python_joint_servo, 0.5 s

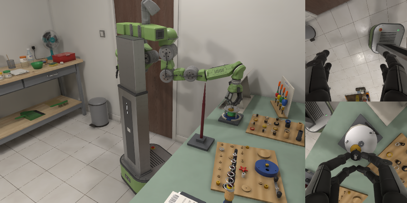R joints 55 -1 86 23 53 -138 24, 350 -583 147, 0 0 -100, 89 -45 0, 21, tips 18 -19 146, 18 18 146, -18 7 143, -18 -7 143. L joints 99 -59 95 78 117 151 108, 37 471 124, 0 0 -100, 0 -100 0, 126, tips 18 74 147, 18 -74 147, -18 -74 147, -18 74 147. Torso joints 701. Base. Camera -914 -1430 820, 52 75 -41, 82 -58 -3
right.servo_j([0.962, -0.018, 1.503, 0.396, 0.918, -2.405, 0.417])
right.gripper.move(0.021)
right.move_thumb(0.018, -0.019, 0.146)
right.move_index(0.018, 0.018, 0.146)
right.move_middle(-0.018, 0.007, 0.143)
right.move_ring(-0.018, -0.007, 0.143)
left.servo_j([1.729, -1.024, 1.654, 1.356, 2.050, 2.632, 1.893])
left.gripper.move(0.126)
left.move_thumb(0.018, 0.074, 0.147)
left.move_index(0.018, -0.074, 0.147)
left.move_middle(-0.018, -0.074, 0.147)
left.move_ring(-0.018, 0.074, 0.147)
torso.move(0.701)
base.move(0.000, 0.000, 0.000)

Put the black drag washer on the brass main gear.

right.servo_j([0.962, -0.025, 1.493, 0.407, 0.908, -2.391, 0.406])
right.gripper.move(0.007)
right.move_thumb(0.018, -0.013, 0.144)
right.move_index(0.018, 0.007, 0.142)
right.move_middle(-0.018, 0.006, 0.143)
right.move_ring(-0.018, -0.006, 0.143)
